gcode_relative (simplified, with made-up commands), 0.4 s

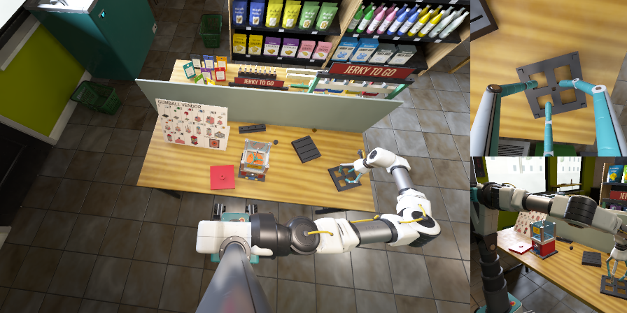R 377 -687 48, 0 0 -100, -47 -88 0, 54, tips 0 -34 199, 29 17 199, -29 17 199. Base. Camera 56 -11 1125, 36 2 -93, 3 -100 -1

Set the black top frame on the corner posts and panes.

G91 G1 X-0.8 Y0.7 Z-24.1 A0.0 B0.0 C0.0 S54.4
